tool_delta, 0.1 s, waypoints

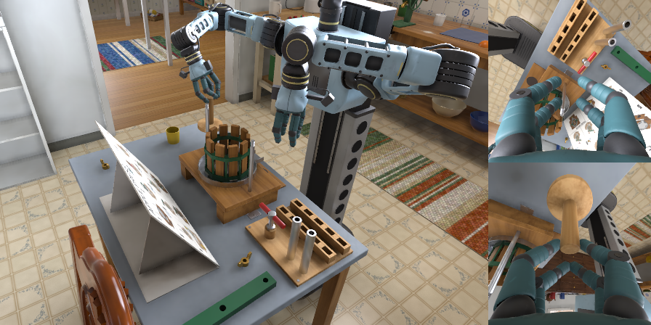R -93 551 1154, 45 86 -23, 44 1 90, 21, tips 19 -18 131, 19 19 131, -19 6 127, -19 -6 127. L 123 443 726, 0 100 0, -35 0 -94, 22, tips 19 19 131, 19 -19 131, -19 -19 131, -19 18 131. Base. Camera 734, 2 59 81, 100 -4 0

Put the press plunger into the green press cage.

R496500494500500500485t500510497i500483494m500498499r500502499 L499501500500499500500t500501500i500500500m500502500r500500500 B500500500
